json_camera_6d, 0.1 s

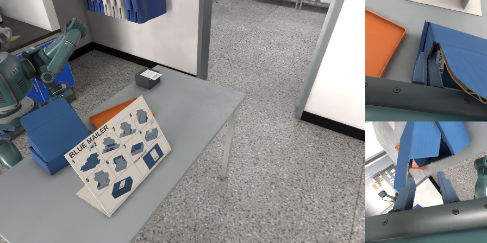R -713 46 1119, 64 14 76, -60 71 37, 40. L -517 -25 1298, 54 84 12, -62 49 -61, 2. Base. Camera 964, 0 -76 -66
{"right": {"position": [-0.713, 0.046, 1.119], "rotation": [0.488, 0.690, -0.535, -0.597, 0.711, 0.371], "gripper": 0.040}, "left": {"position": [-0.517, -0.025, 1.298], "rotation": [0.569, -0.249, -0.784, -0.624, 0.489, -0.609], "gripper": 0.002}, "base": [0.000, 0.000, 0.000]}

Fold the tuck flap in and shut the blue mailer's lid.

{"right": {"position": [-0.711, 0.043, 1.114], "rotation": [0.492, 0.758, -0.427, -0.583, 0.652, 0.485], "gripper": 0.040}, "left": {"position": [-0.517, -0.025, 1.298], "rotation": [0.569, -0.253, -0.783, -0.624, 0.487, -0.611], "gripper": 0.000}, "base": [0.000, 0.000, 0.000]}
